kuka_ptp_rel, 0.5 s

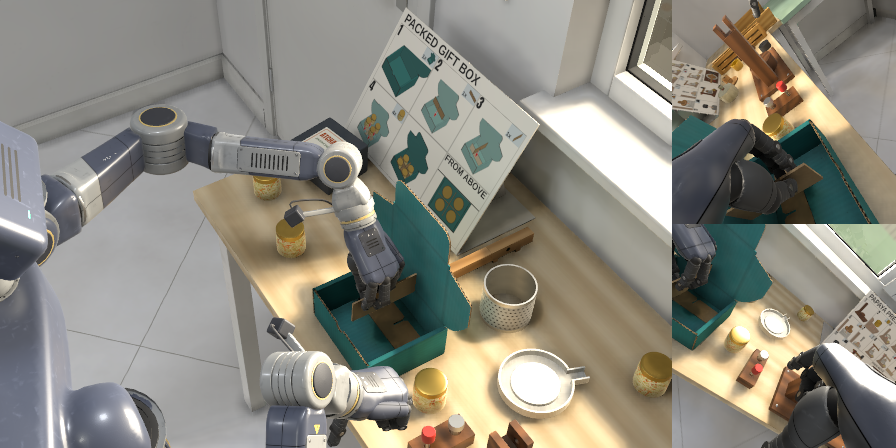R joints 67 74 -63 128 62 -98 47, 412 -237 1013, 0 0 -100, 100 0 0, 72, tips 15 -12 123, 16 105 124, 6 44 74, -10 40 67, -22 39 60. L joints 20 82 -85 60 112 -67 -56, 558 11 910, -2 -1 -100, -1 100 -1, 0, tips 15 -39 124, 24 -53 126, 6 -53 125, -10 -41 58, -22 -41 53. Torso joints 538. Base. Camera 60 -774 2104, 33 59 -74, 86 -50 -1

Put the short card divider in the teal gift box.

R: GRIP(71.8)
L: PTP_REL {A1 0.24, A2 -3.27, A3 0.25, A4 -1.11, A5 -0.14, A6 0.72, A7 -1.56}
L: GRIP(0.4)
